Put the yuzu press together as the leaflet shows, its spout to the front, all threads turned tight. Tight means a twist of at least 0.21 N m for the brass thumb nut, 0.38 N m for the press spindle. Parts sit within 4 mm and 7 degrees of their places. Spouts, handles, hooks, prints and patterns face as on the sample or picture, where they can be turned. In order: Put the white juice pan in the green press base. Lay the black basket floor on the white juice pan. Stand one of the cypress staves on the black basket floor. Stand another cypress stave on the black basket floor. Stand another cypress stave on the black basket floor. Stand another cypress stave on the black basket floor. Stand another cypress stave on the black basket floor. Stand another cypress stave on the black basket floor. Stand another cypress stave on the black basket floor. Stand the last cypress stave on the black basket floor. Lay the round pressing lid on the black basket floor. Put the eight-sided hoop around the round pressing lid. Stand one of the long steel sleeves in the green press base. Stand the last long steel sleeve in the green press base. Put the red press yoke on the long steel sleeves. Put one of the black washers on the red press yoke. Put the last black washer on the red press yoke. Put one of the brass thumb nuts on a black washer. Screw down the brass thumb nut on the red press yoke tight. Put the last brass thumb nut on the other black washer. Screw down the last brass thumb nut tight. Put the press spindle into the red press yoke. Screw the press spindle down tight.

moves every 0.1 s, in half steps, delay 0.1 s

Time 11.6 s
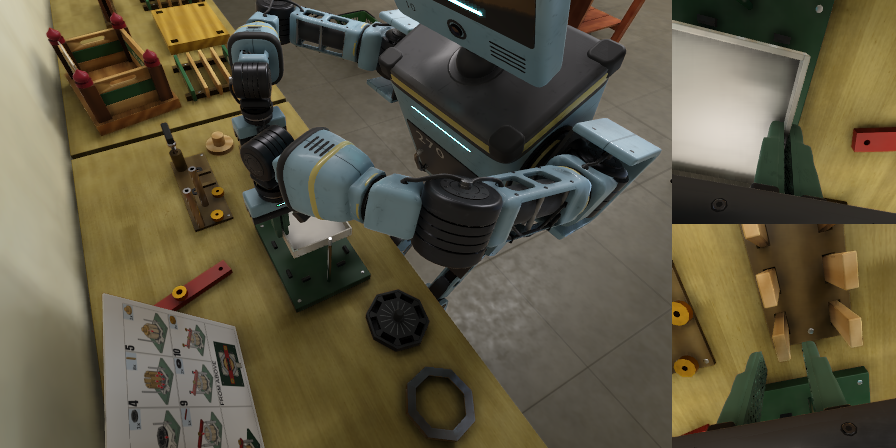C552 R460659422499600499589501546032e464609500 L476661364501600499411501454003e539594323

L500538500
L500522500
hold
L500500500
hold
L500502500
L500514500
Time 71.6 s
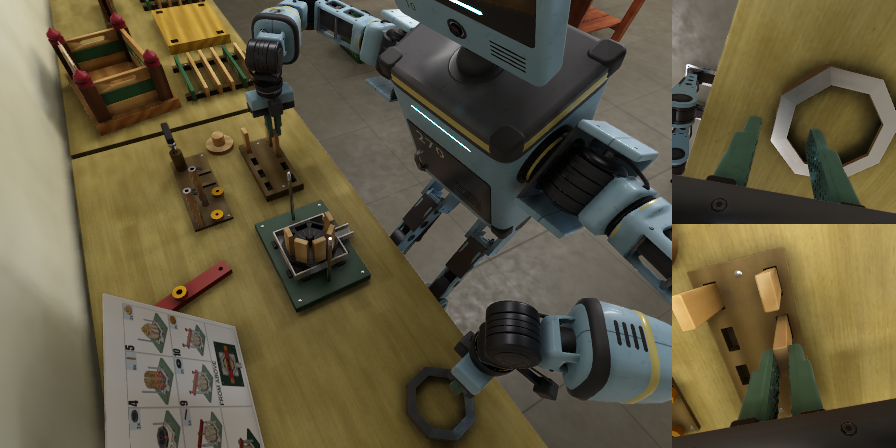C552 R462662454499600499589501546011e483612528 L564678297501600499423500437040e638609284

R542476466501528499500
R554482458500534500500
R557486455500536500500e471480466 Le500502500
R557488455499538499500e472476461
R551486452499538499500
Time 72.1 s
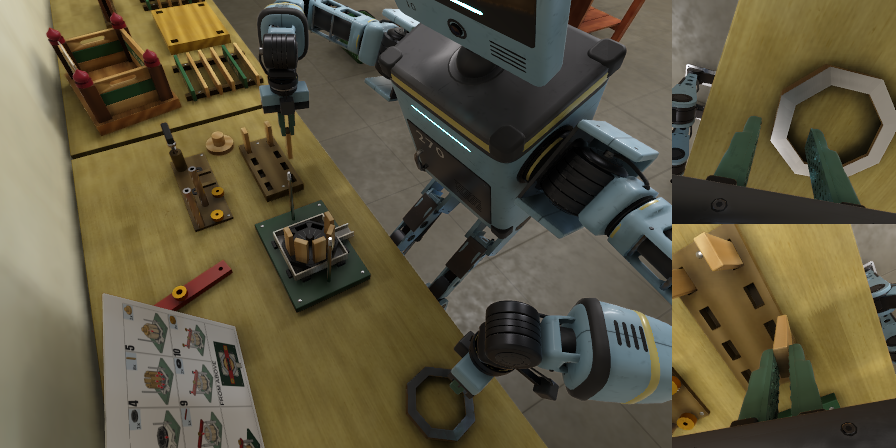C552 R473656445499600500598501522011e477608522 L564678297501600499423500437040e638609284

R544486451499538499500
R537486449500538500500
R533488447500538500500
R530488444499538499500
R526486446499538499500e477470434
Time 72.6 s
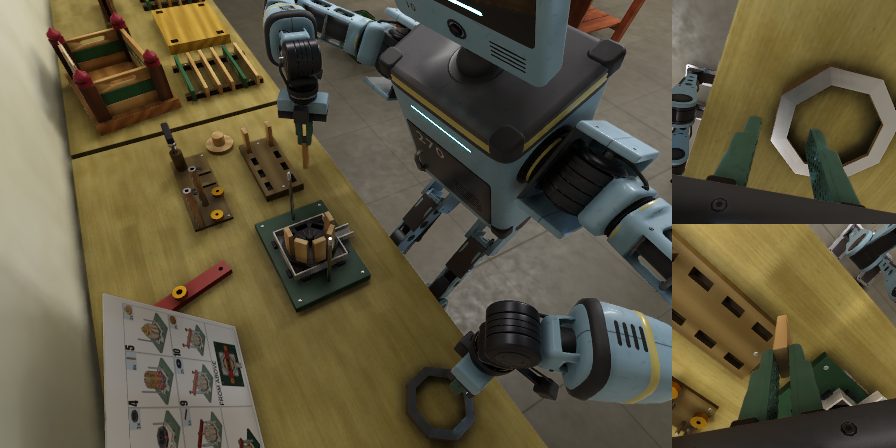C552 R485652431499600499599501486011e468602506 L564678297501600499423500437040e638610284

R519486444500538500500
R513486441500538500500
R509488439499536499500
R506488439499536499500
R502488438500538500500
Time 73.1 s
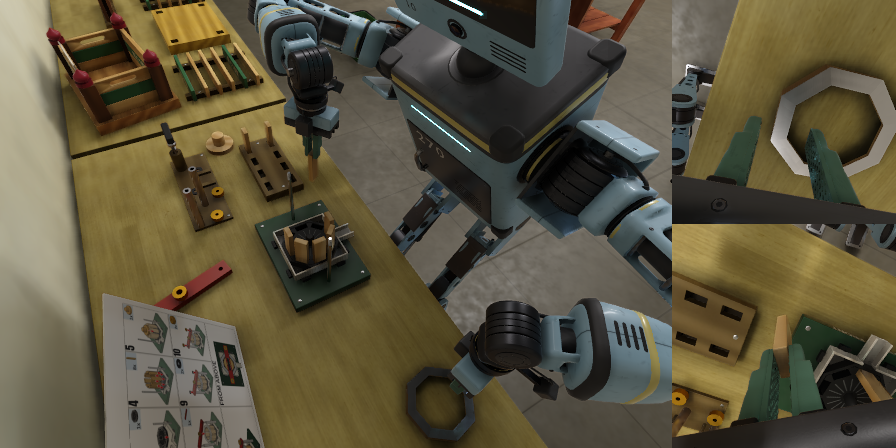C552 R490648415500600499588500453011e462595488 L564678297501600499423500437040e638610284

R501488436500538500500e497478435
R494488435500538500500e501476439
R487488433499536501500
R481496433499536501500
R477506431499536499500
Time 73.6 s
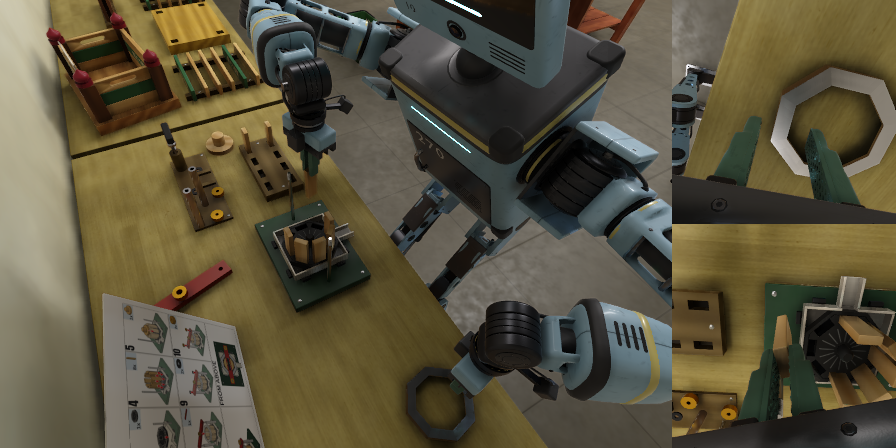C552 R488645396500600499564500423011e461590467 L564678297501600499423500437040e638610284

R478524441499532499500
R482542454499524501500
R488546473499514501500
R495538488e499510487
R499520496e500502494
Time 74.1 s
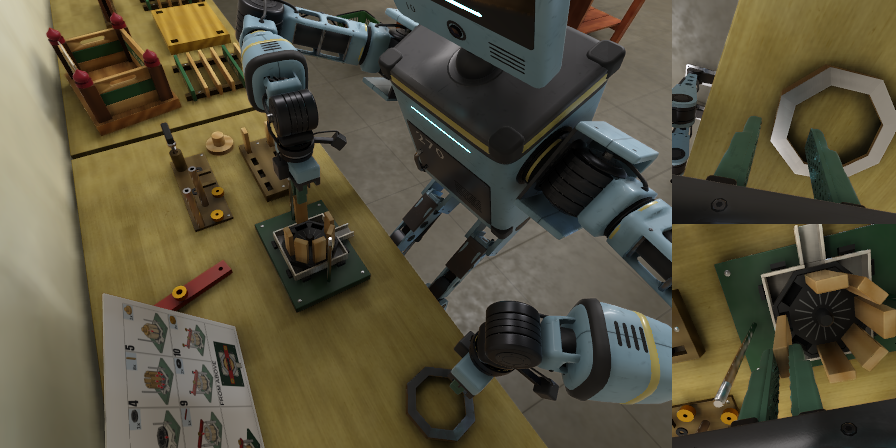C552 R483653384500600499546499411011e461593458 L564678297501600499423500437040e638610284

R500506500500500500500
hold
hold
R500500500
R500504500
R500510500500502500500
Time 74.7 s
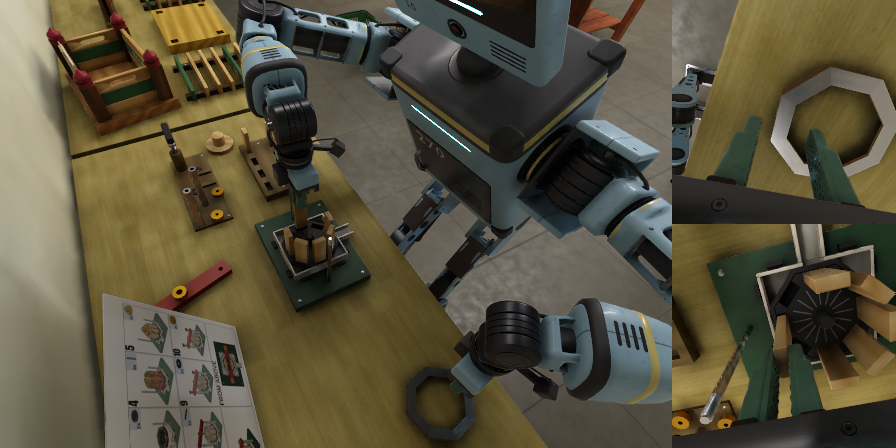C552 R483655384500600499545499411011e461594458 L564678297501600499423500437040e638610284

R500512500
R500510500
R500510500
R500512500
R500512500
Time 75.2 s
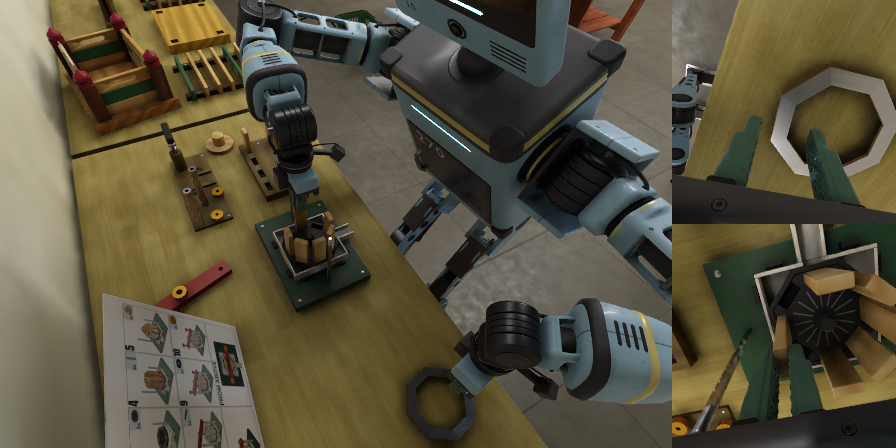C552 R483658384500600499545499411011e461595458 L564678297501600499423500437040e638610284

R500512500
R500510500
R500510500
hold
hold
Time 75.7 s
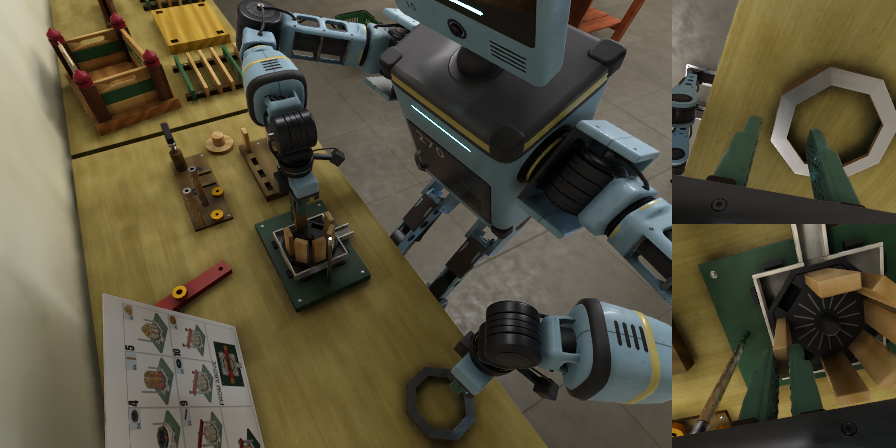C552 R483661384500600499545499410011e460597457 L564678297501600499423500437040e638610284

R500502500
R500502500500500500513
hold
hold
hold
hold
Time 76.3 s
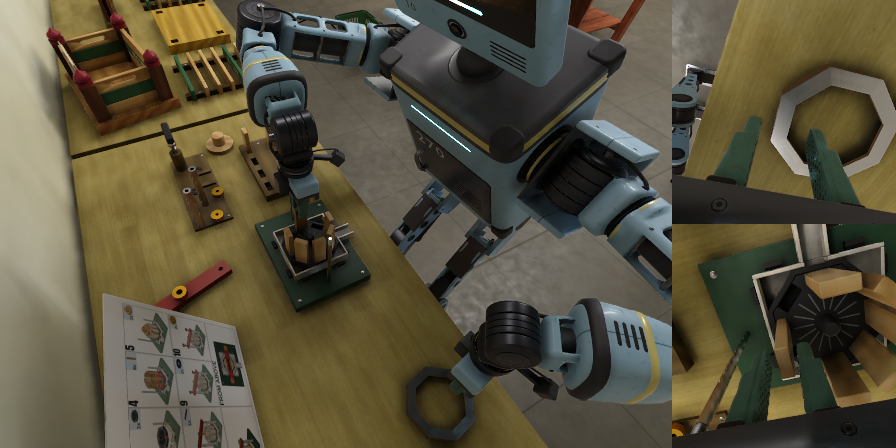C552 R483661384500600499545499410024e460597457 L564678297501600499423500437040e638610284

hold
hold
R500478500
R500454500
R499426499
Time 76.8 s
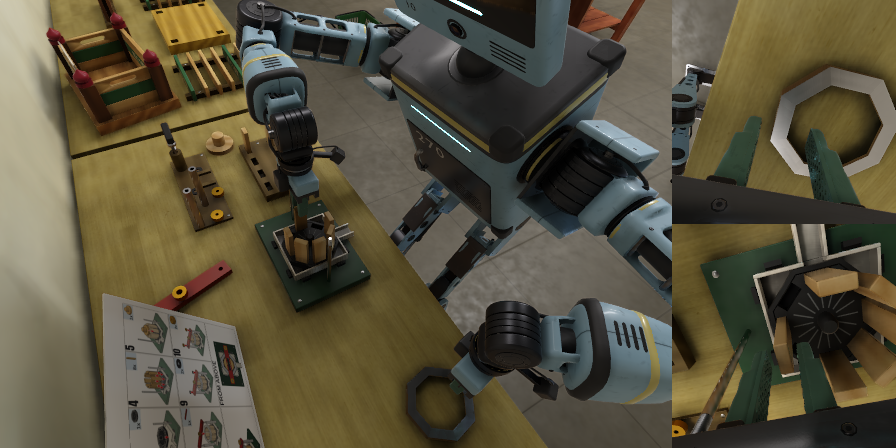C552 R483656384500600499545499411024e461595458 L564678297501600499423500437040e638610284

R499410501e513454505
R493416510501494501500
R485438522501486501508
R475466540501476499500
R468486554501468499500
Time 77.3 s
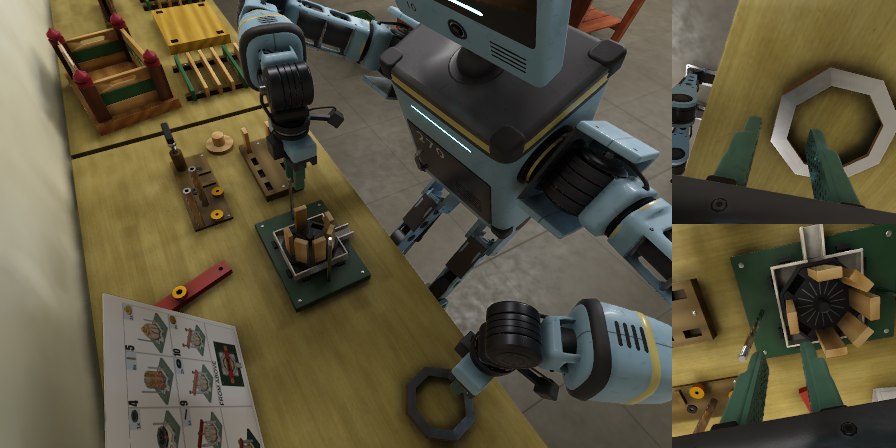C552 R480638388500600499553500415032e462587464 L564678297501600499423500437040e638610284

R465498560500464500500
R464500561500462500500
R464504561500462500500e501516565
R465508560500462500500e503514565
R465512560500462500500
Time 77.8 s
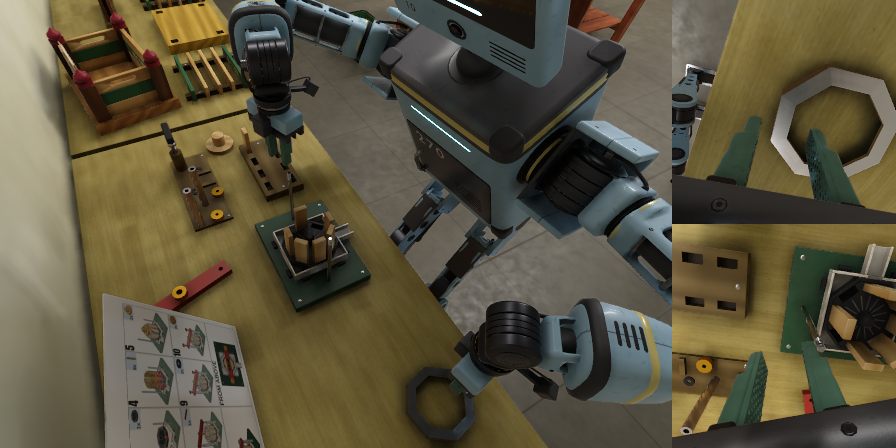C552 R472638403500600499577499436032e462591478 L564678297501600499423500437040e638610284

R464514561501462501500
R464518561501464501500
R465518560500464500500
R465520560500462500500
R465520560500462500500
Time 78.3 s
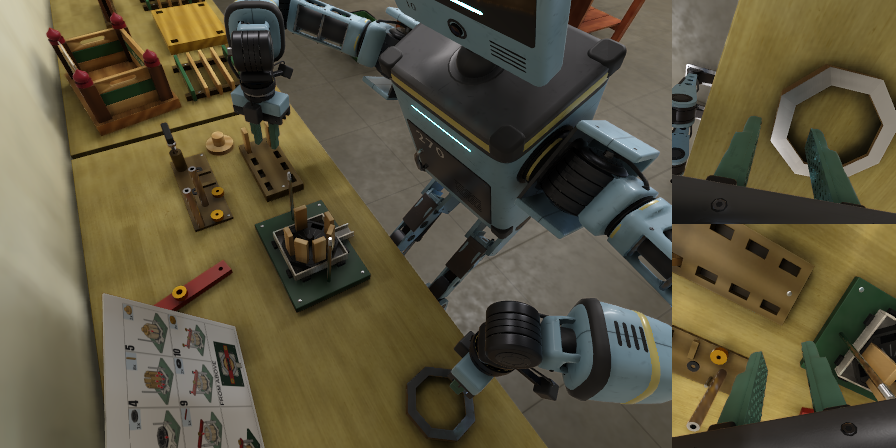C552 R462642420500600499594500466032e464598495 L564678297501600499423500437040e638610284

R464520561501462501500
R464520561501462501500
R464520561500462500500e525516550
R465520560501464499500e525512548
R465520560501464501500
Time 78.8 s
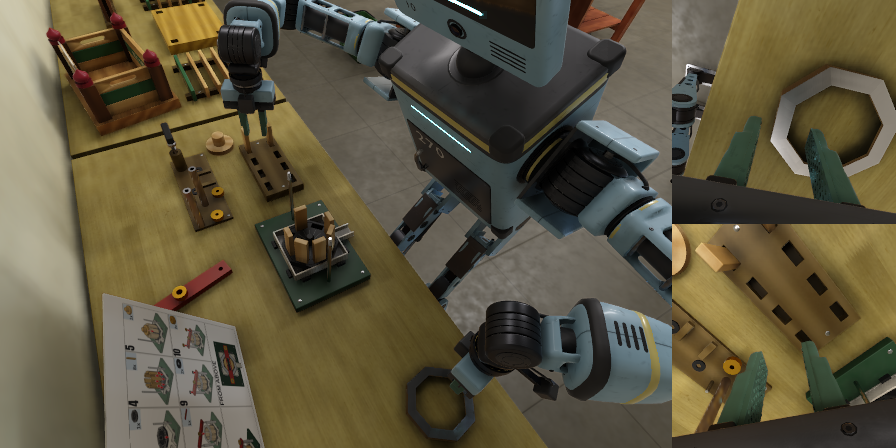C552 R453648436500600499600500501032e470604510 L564678297501600499423500437040e638610284

R465518560501462501500
R464520561500462500500
R464520558500464500500
R468518554500466500500
R474518546500470500500
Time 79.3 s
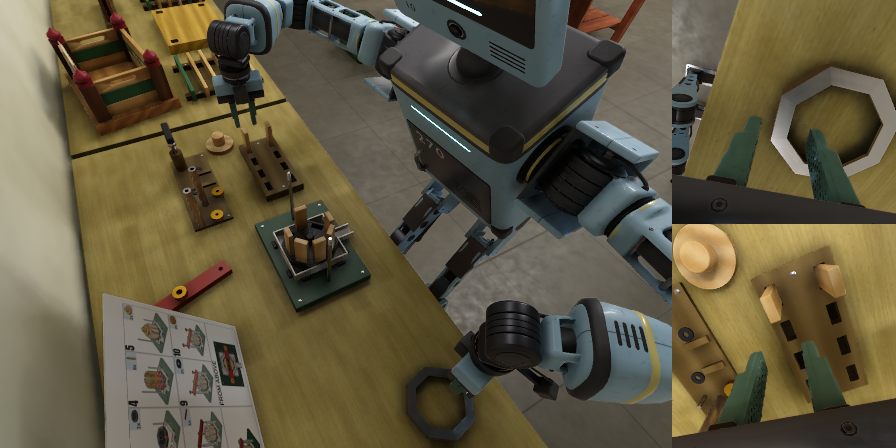C552 R444653452500600499594501534032e477609521 L564678297501600499423500437040e638610284

R482526531501480501500
R491530514
R496522504500498500500
R500508500
hold
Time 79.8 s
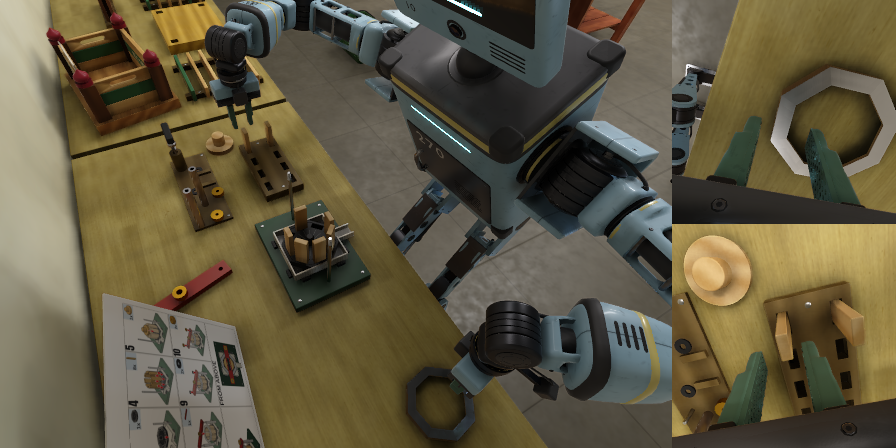C552 R440659458500600499589501545032e480611525 L564678297501600499423500437040e638610284

hold
R500518500
R500536500
R500538500
R500526500
R501514499
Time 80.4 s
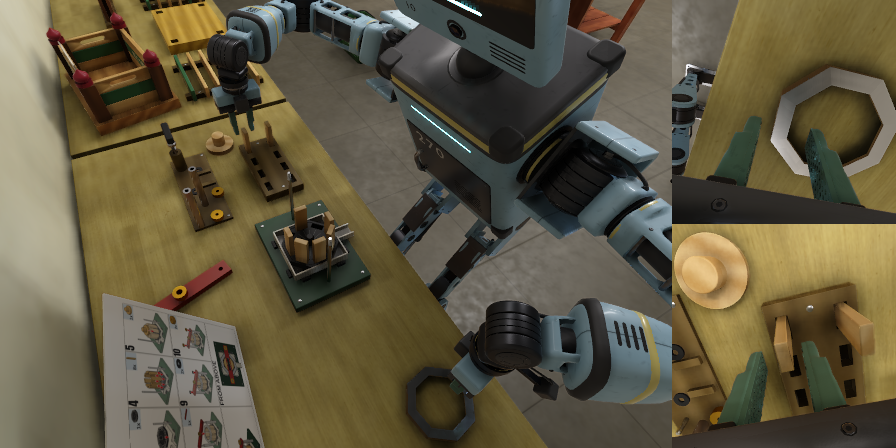C552 R440665458500600499589501545032e480612525 L564678297501600499423500437040e638610284

hold
R500500500
R500500500500500500468
hold
hold
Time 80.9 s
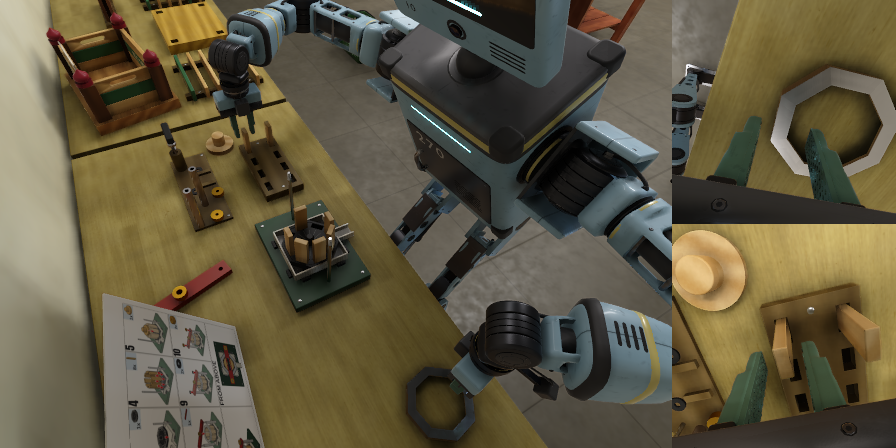C552 R440666458500600499589501545029e480612525 L564678297501600499423500437040e638610284

hold
hold
hold
R500480500
R500462497
R502456479500504500500
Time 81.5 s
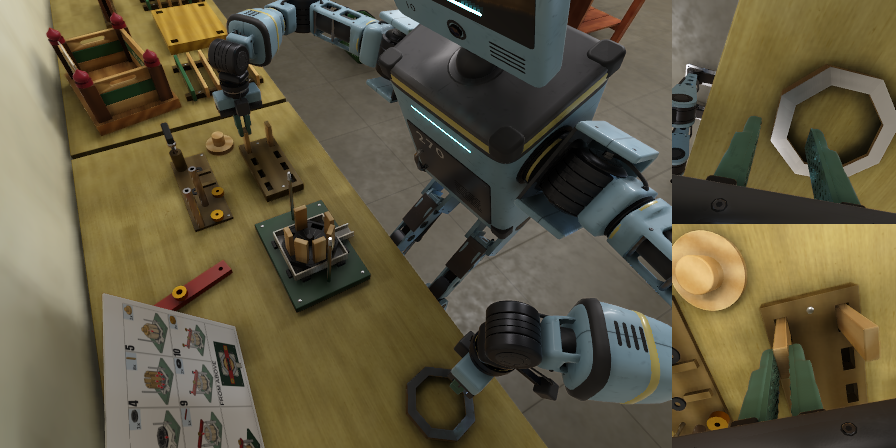C552 R440664458499600499589501545011e480612525 L564678297501600499423500437040e638610284

R506462456500510500500e474480469
R510468428500518500500e462478453
R513474408500524500500e454478436
R519478400500524500500e453480426
R522474400500524500500e460476422
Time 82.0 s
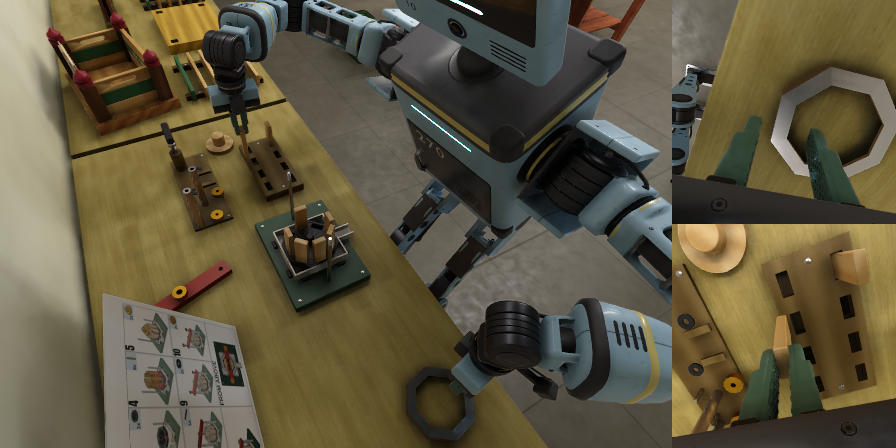C552 R442655444500600499594501534011e472608515 L564678297501600499423500437040e638610284

R526474405500526500500e464478424
R532474405500526500500e469476420
R536476406497526500500e474478420
R539476407497526500500e480474420
R544476410500526500500
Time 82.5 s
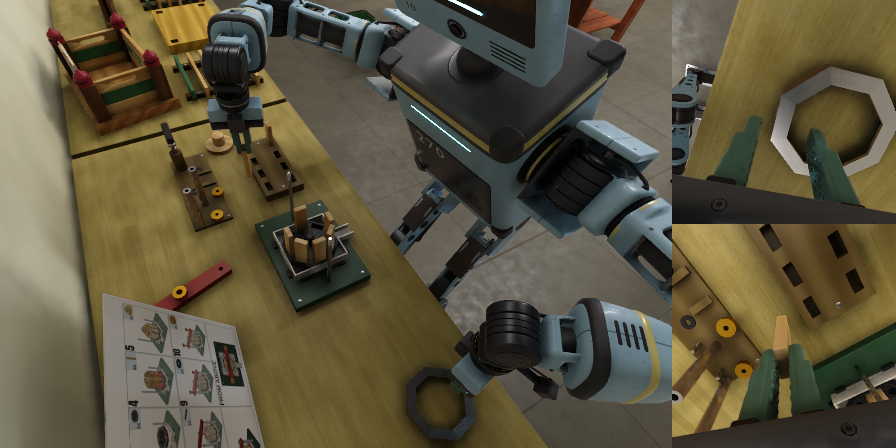C552 R451648415500600499600500509011e462600489 L564678297501600499423500437040e638610284

R548474411500526500500
R552476415499524499500
R555476418499524499500e500476421
R561474421500526500500e507466417
R562474423499524501500
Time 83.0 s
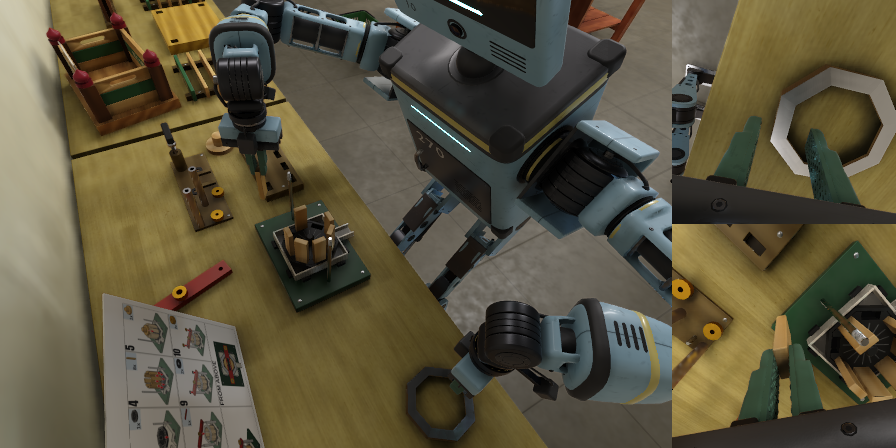C552 R463642394500600499599500488011e460595471 L564678297501600499423500437040e638610284

R558480433499522501500
R547488445500518500500
R531508463499512499500
R518528481499506499500
R506542495
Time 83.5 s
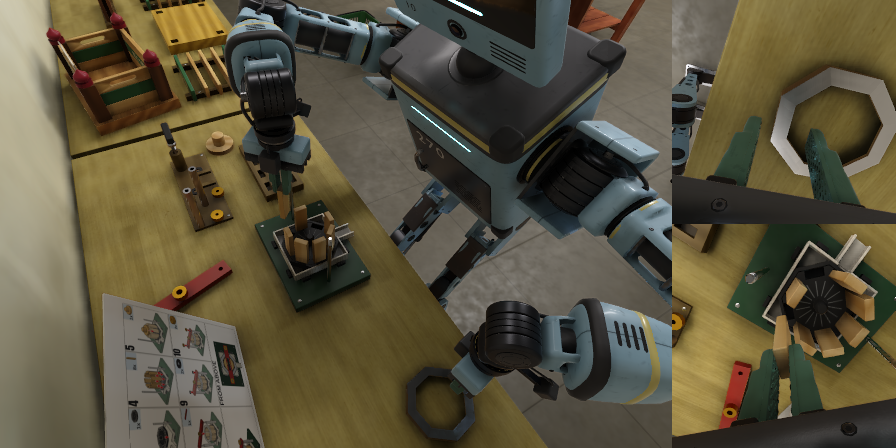C552 R477639377500600499595500469011e462591453 L564678297501600499423500437040e638610284

R501546499e496516498
R499548501
R501546501
R501544501
R500536500
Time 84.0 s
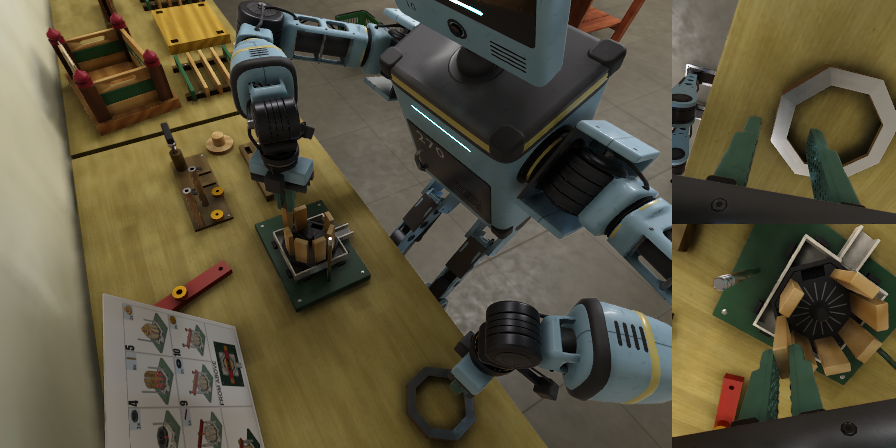C552 R477652376500600499595500469011e461597452 L564678297501600499423500437040e638610284

R500520500
R500506500
hold
R500500500
hold
R500504500
R499508499
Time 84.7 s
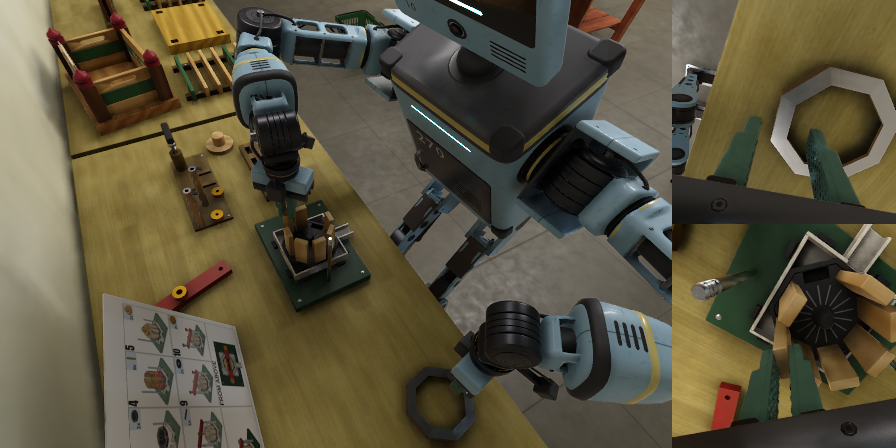C552 R477655376500600499595500469011e461598452 L564678297501600499423500437040e638610284

R499512499503500500500
R500512500
R500512500
R500512500
R500512500
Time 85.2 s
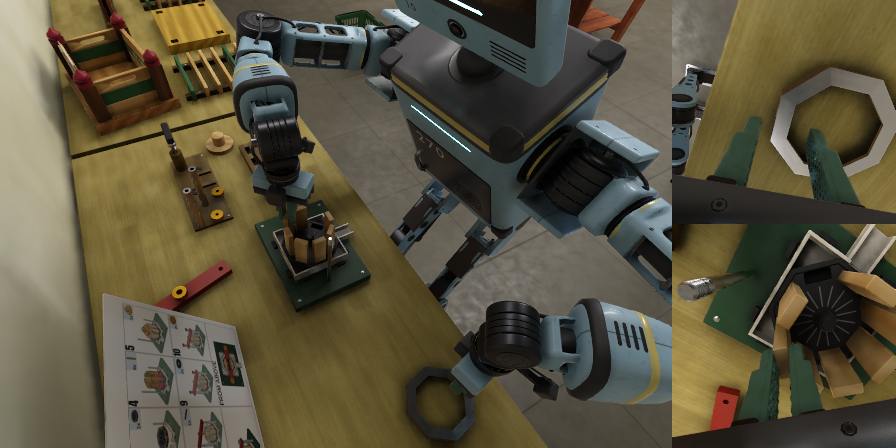C552 R477658376500600500595500469011e461600451 L564678297501600499423500437040e638610284

R500512500
R500512500
R500510500
hold
R500504500
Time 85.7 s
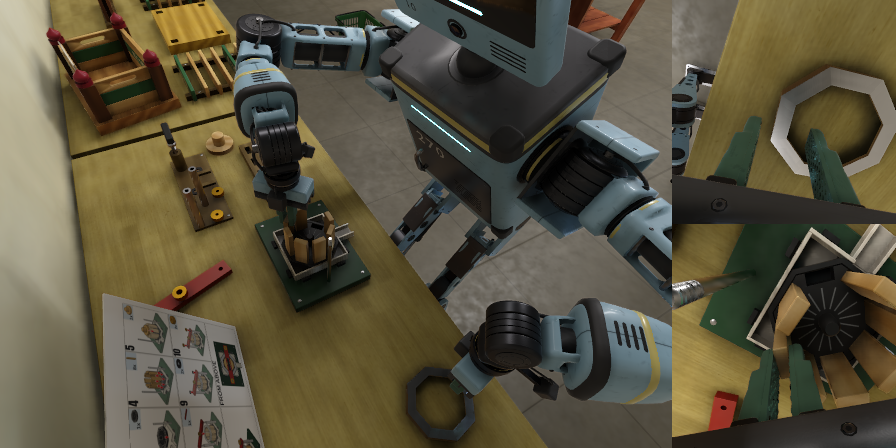C552 R477661376500600500595500469011e460601451 L564678297501600499423500437040e638610284

hold
hold
hold
R500502500500500500513
hold
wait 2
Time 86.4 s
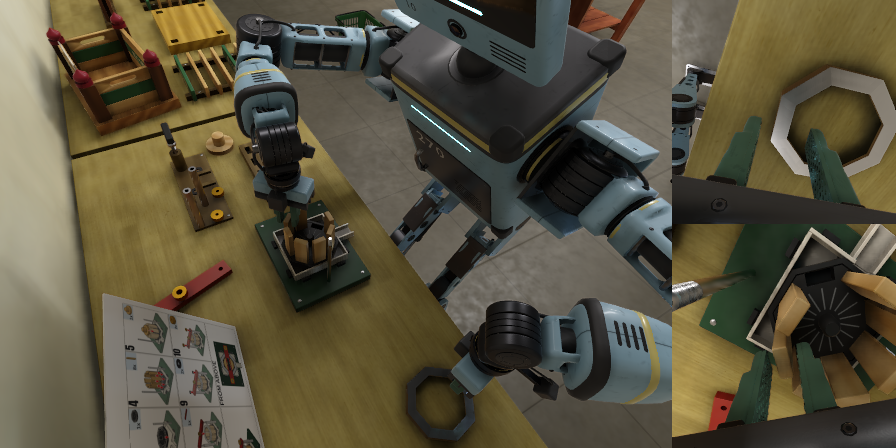C552 R477661376500600500595500469024e460601451 L564678297501600499423500437040e638610284

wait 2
R499482501e501484501
R494464505500498500508
R475464520500494500500
R456478541500488500500
R438490560500482500500
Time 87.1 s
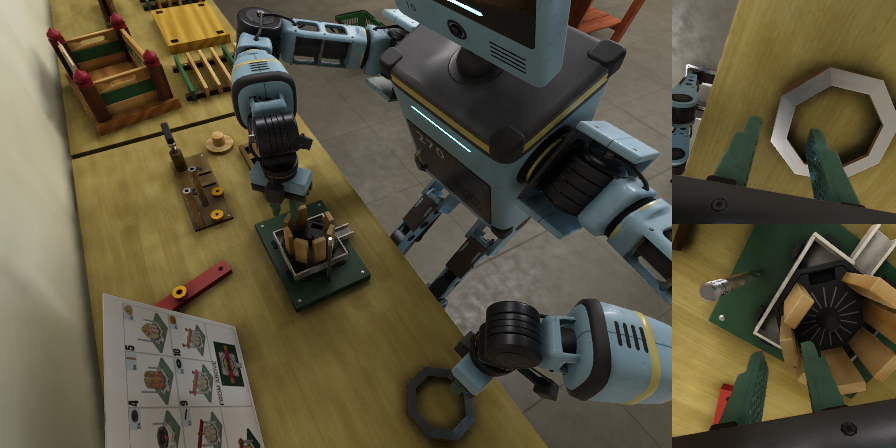C552 R474655379500600500596500472032e460598457 L564678297501600499423500437040e638610284

R430496574500478500500e492508582
R433500584500476500500e497504588
R442502590500476500500
R449502594500474500500
R453502596500474500500
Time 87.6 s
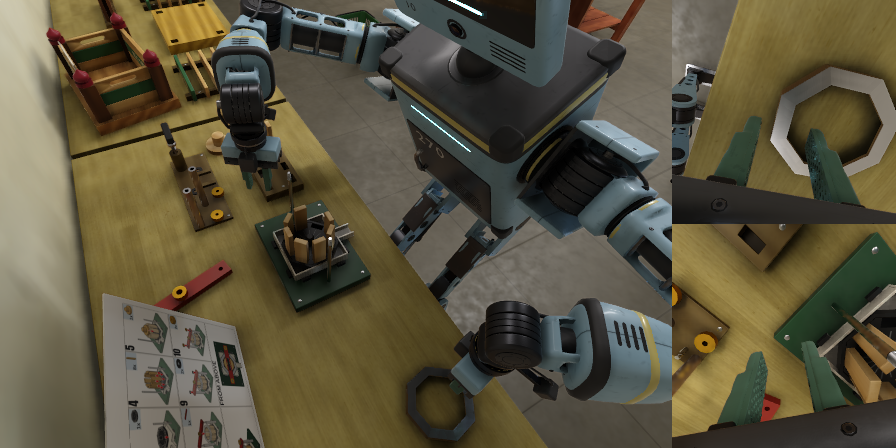C552 R457655401500600499600500493032e460601481 L564678297501600499423500437040e638610284

R461502599500474500500
R470500599500474500500e527506590
R479500604501474501500
R489500606501474501500
R501500606501474499500
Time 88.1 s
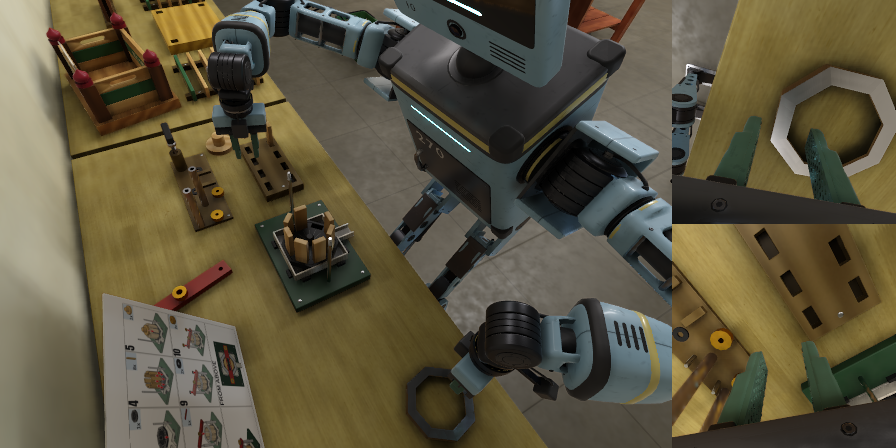C552 R449655425499600499599501515032e465604501 L564678297501600499423500437040e638610284

R511500605501476499500
R518500604500476500500
R522500603500476500500
R524500593501480501500
R521504579501484501500
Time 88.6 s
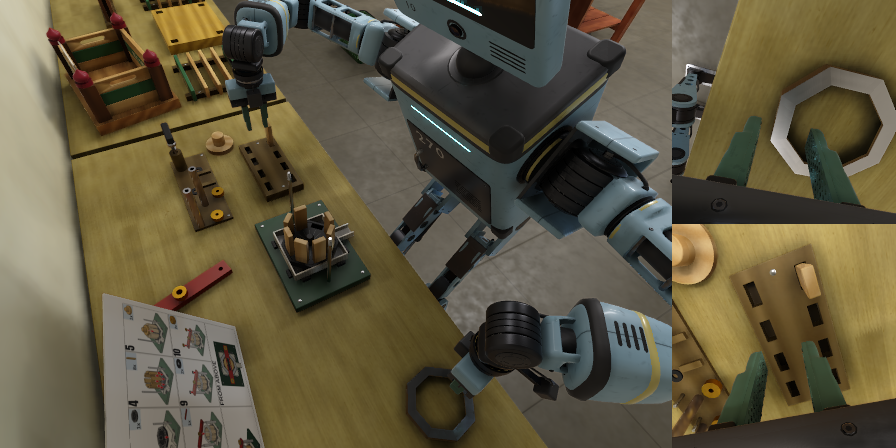C552 R453655456499600499592501539032e484611529 L564678297501600499423500437040e638610284

R514516550501488499500
R506526524
R501520507
hold
hold
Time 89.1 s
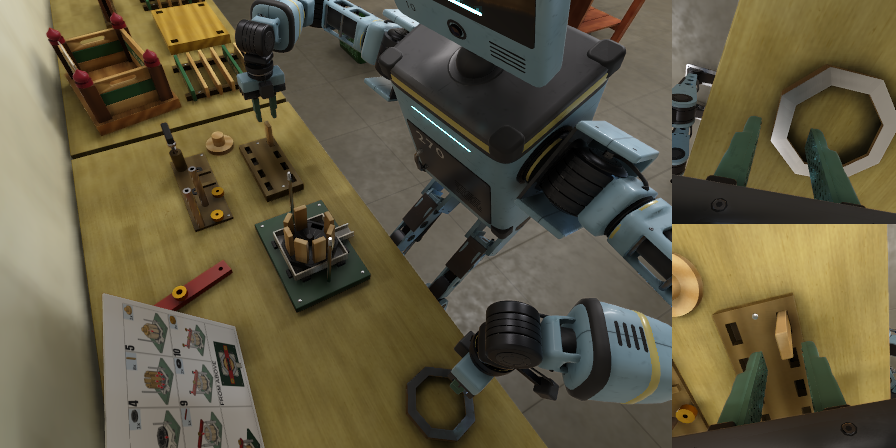C552 R455659466500600499589501545032e491613534 L564678297501600499423500437040e638610284

hold
R500520500
R500536500
R501536501500498500500
R500526500
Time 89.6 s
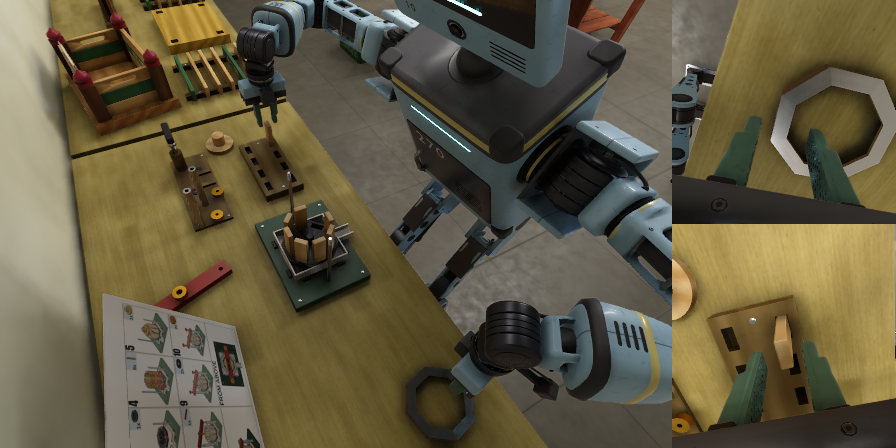C552 R455665466500600499589501546032e491614535 L564678297501600499423500437040e638610284

R500514500
hold
R500500500
R500500500500500500468
hold
hold
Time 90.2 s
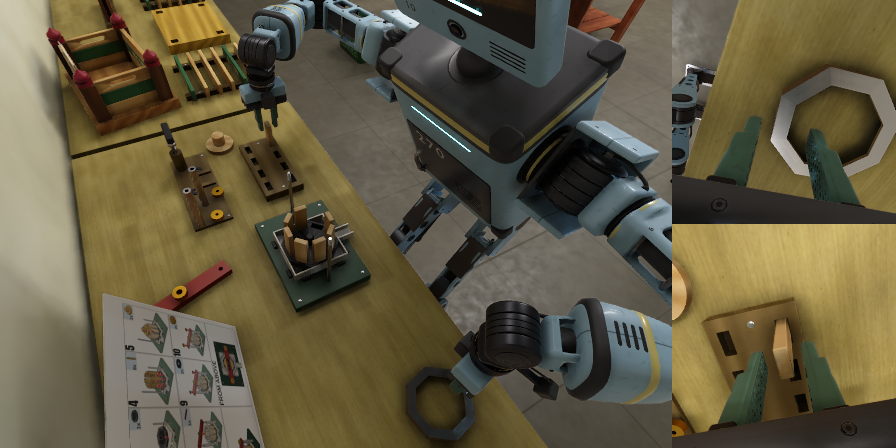C552 R455667466499600499589501546016e491614535 L564678297501600499423500437040e638610284

hold
hold
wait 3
R500482500
R502464496
R508456479500496500500
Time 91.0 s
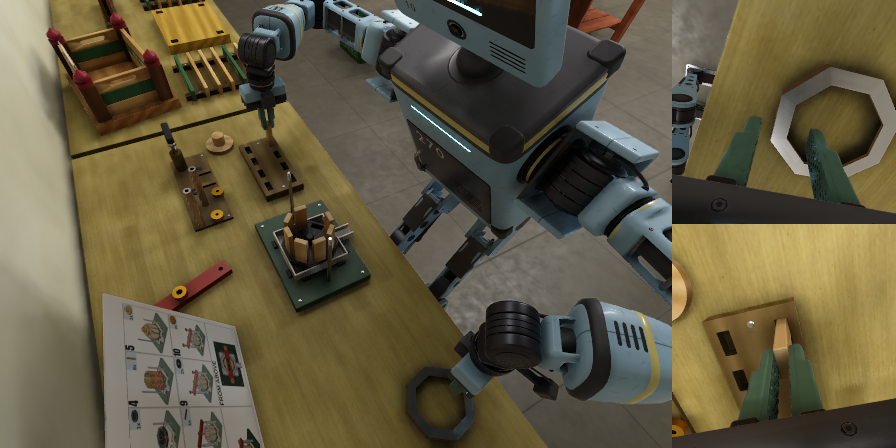C552 R455665466499600499589501546011e491614535 L564678297501600499423500437040e638610284

R518460458500490500500
R529464435500482500500
R538470418500476500500e445474447 Le500502500
R543472411500474500500e443466436 Le499502499
R543472411500476500500e444464429
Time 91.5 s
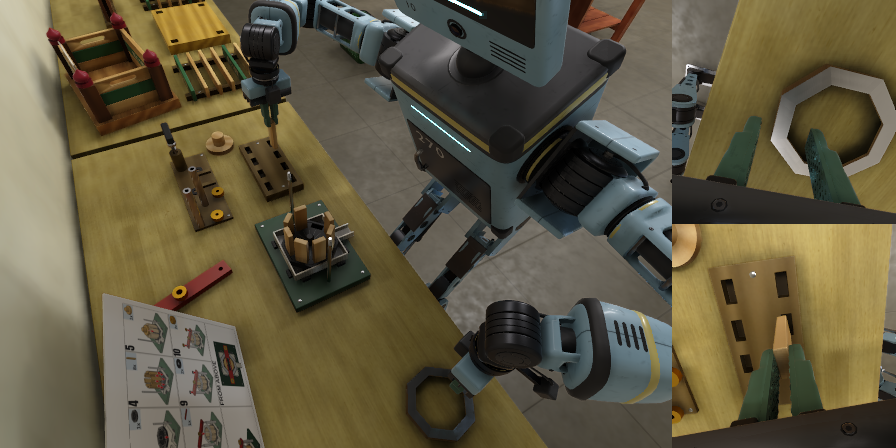C552 R461655453499600499583501556011e482610527 L564678297501600499423500437040e638610284

R543472411499476499500
R541472409499474499500
R541472409500474500500
R541472409500476500500e462462401 Le499490499
R541472409499476499500e469464403
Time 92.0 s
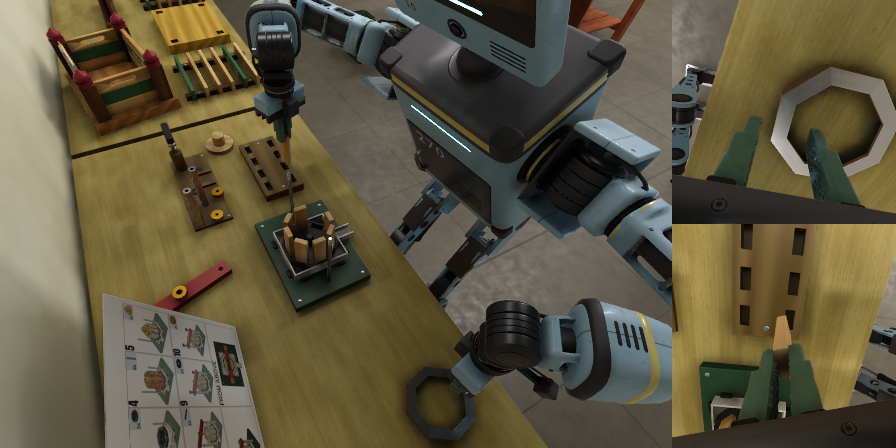C552 R473647428499600500567501574011e467601505 L564678297501600499423500437040e638611284

R541470409499476499500e477466402
R541472409500474500500e482468399
R541472409500474500500e489472398
R541472409500476500500e498472398
R541476412500476500500e505474403
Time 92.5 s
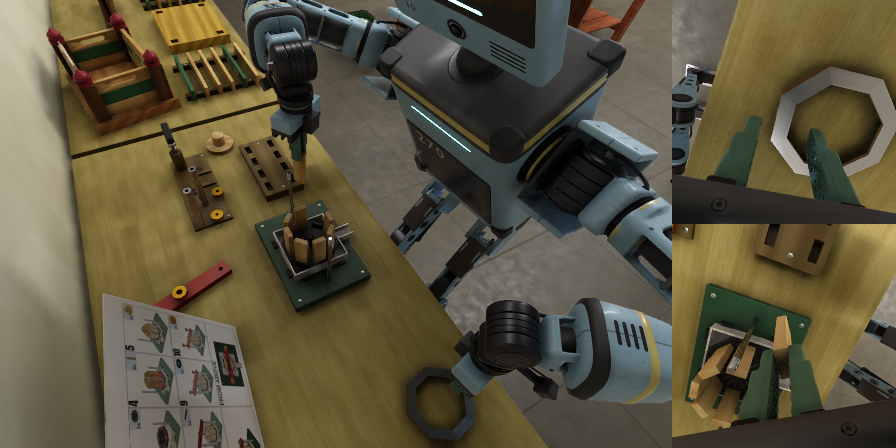C552 R484639404499600500548500588011e461592477 L564678297501600499423500437040e638609284

R537486422497478500500
R529500437497482500500
R517520462500490500500 L500500500
R509536481500494500500
R503546494
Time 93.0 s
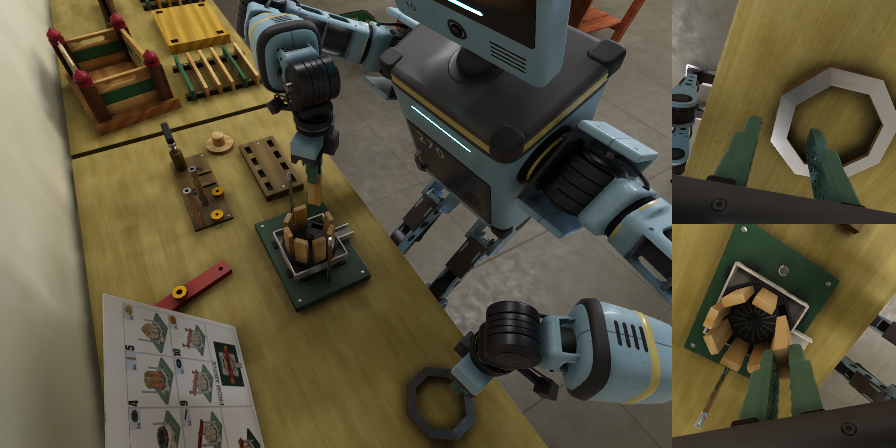C552 R492638385499600500532500595011e463589456 L564678297501600499423500437040e638609284

R501548501
R501548501
R500546500e496518498
R500542500e496514501
R500534500
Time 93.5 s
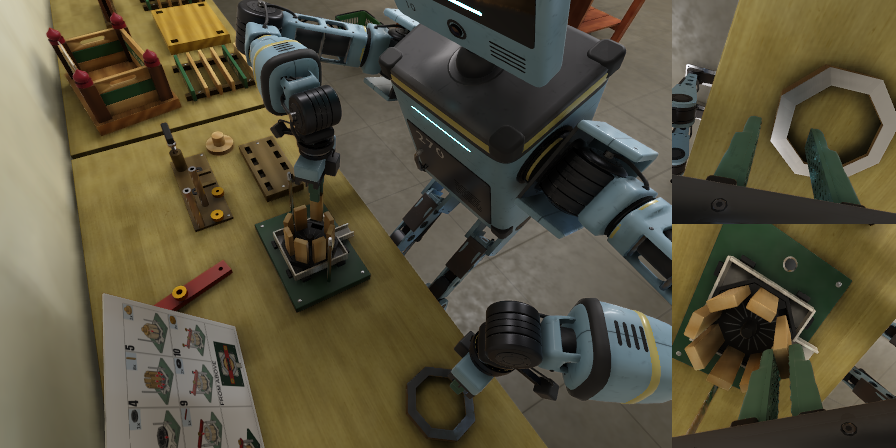C552 R493650384499600500531500595011e461595455 L564678297501600499423500437040e638610284

R501520501
hold
R500500500
hold
hold
R500504500
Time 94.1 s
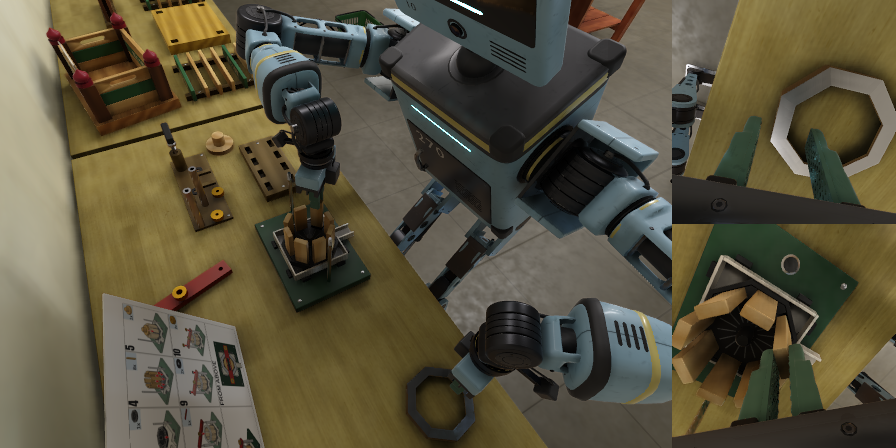C552 R493655384499600500531501595011e461597454 L564678297501600499423500437040e638609284

R501508499
R501512499
R500512500
R500512500
R500512500
